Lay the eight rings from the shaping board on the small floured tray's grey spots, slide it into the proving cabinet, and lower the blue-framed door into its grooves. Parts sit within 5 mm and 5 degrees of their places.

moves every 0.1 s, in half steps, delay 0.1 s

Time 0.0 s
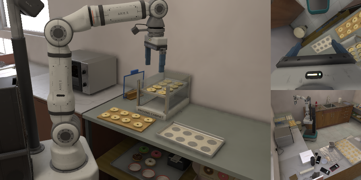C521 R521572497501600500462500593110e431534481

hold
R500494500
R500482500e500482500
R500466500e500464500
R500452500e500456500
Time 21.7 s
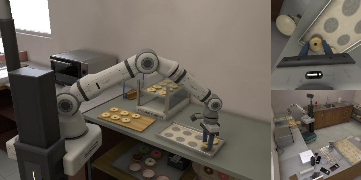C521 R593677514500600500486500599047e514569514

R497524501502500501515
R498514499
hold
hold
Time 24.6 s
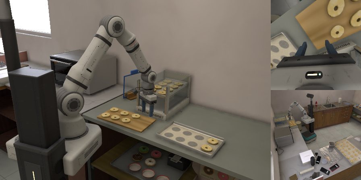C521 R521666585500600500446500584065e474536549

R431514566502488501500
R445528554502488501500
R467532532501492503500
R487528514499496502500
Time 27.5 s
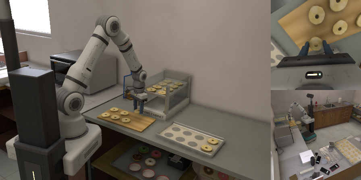C521 R511668593500600501443499582048e470536555

R576500426498508499500
R577502427498510499500
R580502431500510500500
R586502437500508500500
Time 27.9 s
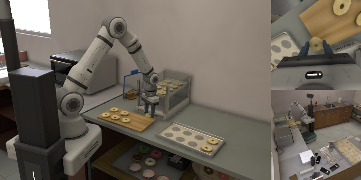C521 R530668575500600501449499586048e480538544

R588502440498508499500
R591502444498510499500
R591502447500510500500
R594502450501508498500
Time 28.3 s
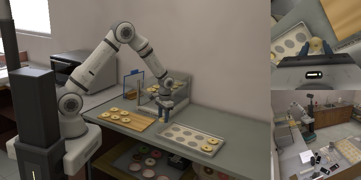C521 R547668564499600500454499589048e488542540

R596502454499508497500
R598502455498508499500
R598502455500510500500
R597502457500510500500
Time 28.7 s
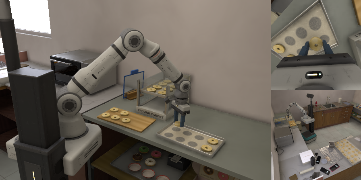C521 R570669552499600500461499592048e501554533

R595506460498508499500
R583520465499508497500
R567532472501508498500
R540534484501506498500
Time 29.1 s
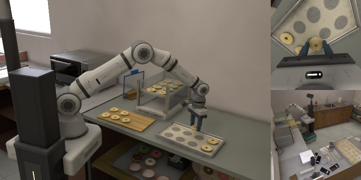C521 R588671544499600500466500594048e509564530

R516528493498504499500
R501514498
R499504502
hold
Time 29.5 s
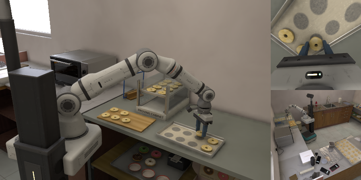C521 R593677542500600500469500595048e514571529

hold
R498510499
R498520499
R497524501
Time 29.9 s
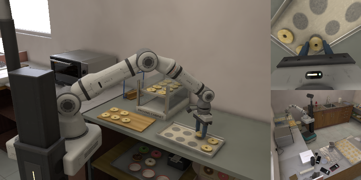C521 R593679542500600500469500595048e514572529

R497522501503500499514
R497514501
R500504500500500500500
hold
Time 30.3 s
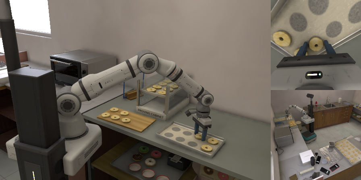C521 R592682542500600501470499595062e515573529

R500496500
R498486499
R496472500
R482452508
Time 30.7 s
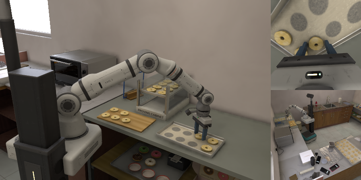C521 R592679542500600500469500595062e514572529

R463438516500498500500
R436448527
R412472536500498500500
R400490541
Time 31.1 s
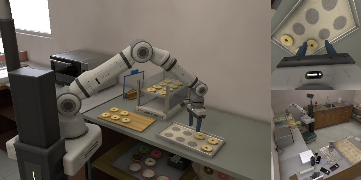C521 R582669547500600501469500595062e507561530

R398494540499496502500
R400496541
R399496543
R397496542500498500500
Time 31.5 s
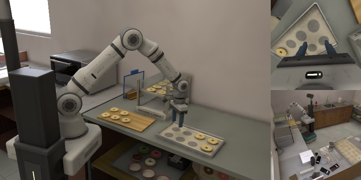C521 R560668556500600500466500594062e496548535

R397496542502496501503
R399496543
R400496541
R400496541499498502500
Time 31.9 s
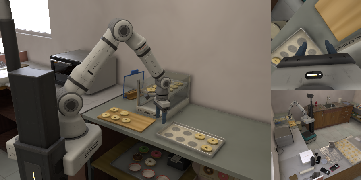C521 R538668565500600501465499594065e484539539

R399496543
R399496543500498500500
R398496540500496500500
R398496540
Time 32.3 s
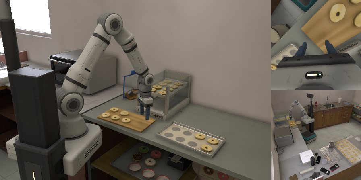C521 R513667576501600500463500593065e469532545

R401500542
R412514536502498501500
R427526529
R458532517501498503500
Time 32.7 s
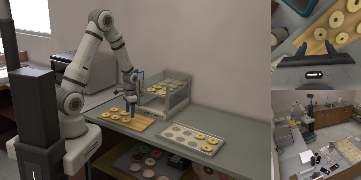C521 R493670584501600500462500592065e461530550

R485528510
R497518501500498500500
R500506500
R500500500500500500500
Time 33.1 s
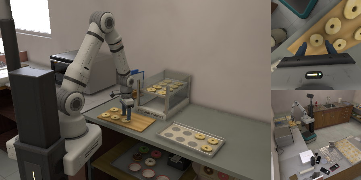C521 R491674585500600500461500592065e462532554

hold
hold
hold
R497510501
R496524502
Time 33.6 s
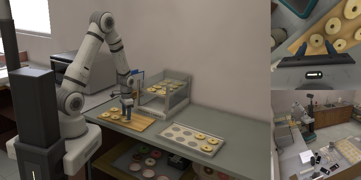C521 R492674585500600500461500592065e462532554

R496530502
R496526502
R497514501
R500504500
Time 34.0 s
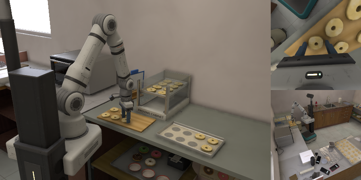C521 R491679585500600500461500592065e465536558

hold
R500500500500500500482
hold
hold
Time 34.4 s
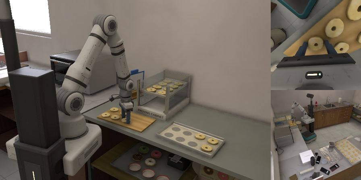C521 R491680585500600500461500592059e465536558

hold
hold
hold
R501492498
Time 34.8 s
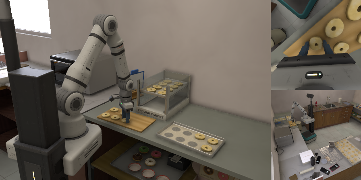C521 R491680585500600500461500592049e465536558

R501482498
R508464493500502500500
R520444486
R542444471500502500500
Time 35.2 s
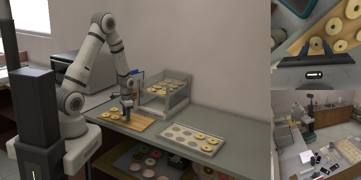C521 R492674584500600500462500592048e464534555

R568464454500504500500
R586486444
R590498441500502500500
R590502441500502500500
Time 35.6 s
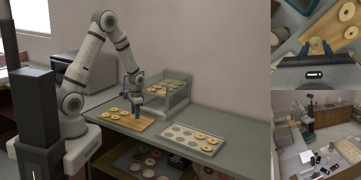C521 R507668574500600501463499593048e466530545

R590502441498504499500
R590502441
R590502441500502500500
R591504440500502500500
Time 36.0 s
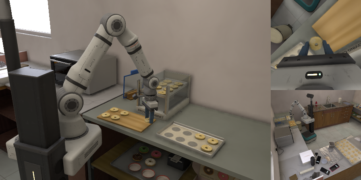C521 R526668561500600500465499594048e476533539

R591504440498504499500
R590502441
R590502441
R590502441501502498500
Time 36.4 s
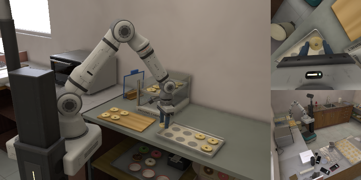C521 R549668546499600500467500594048e489541531

R590502441501504498500
R588502440498504499500
R590504441498504499500
R583512444
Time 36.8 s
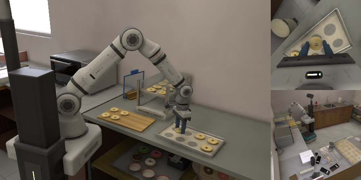C521 R565669535500600500470500595048e496547526

R569526452500502500500
R549534468500502500500
R524532486
R506522497
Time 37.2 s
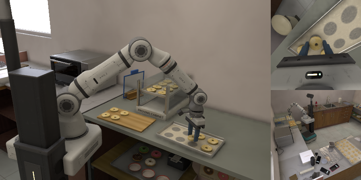C521 R579676526499600500471499596048e507559520

R501508498
hold
hold
hold
R500510500
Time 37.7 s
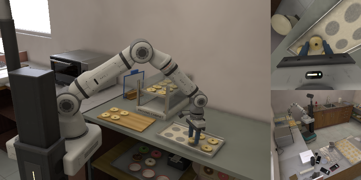C521 R579677526500600500471500596048e507559520

R500520500
R498524499500502500500
R498522499501502498514
R499514497
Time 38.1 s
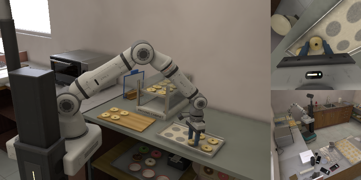C521 R579680526500600500472500596048e509561520

hold
R500502500
hold
hold
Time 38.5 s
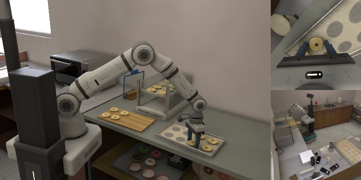C521 R579682525500600501472499596062e509562520

R500496500
R500486500
R496472502500498500500
R485450514499496502500
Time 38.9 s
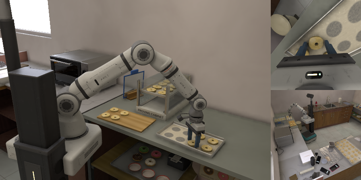C521 R579680525500600501472499596062e509561520

R469438529500494500500
R447452548500492500500
R427474566500492500500
R419488575500494500500
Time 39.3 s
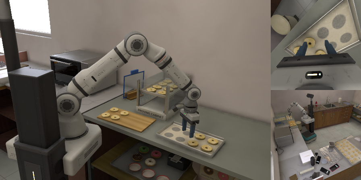C521 R568669535500600500466500594062e499549525

R419494575500494500500
R420496574499494502500
R419498575499494502500
R416498576500494500500
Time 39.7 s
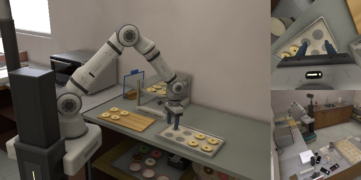C521 R551668552500600500462501593062e489542534

R417496574502494501500
R420496574502494501500
R419496575500494500503
R417496574500494500500
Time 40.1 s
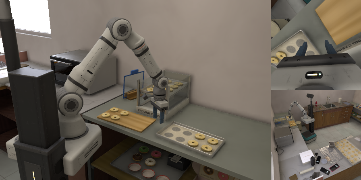C521 R533668569501600500458501591064e480537542

R417496574502494501500
R419498575501494503500
R419498575499494502500
R419496575500494500500
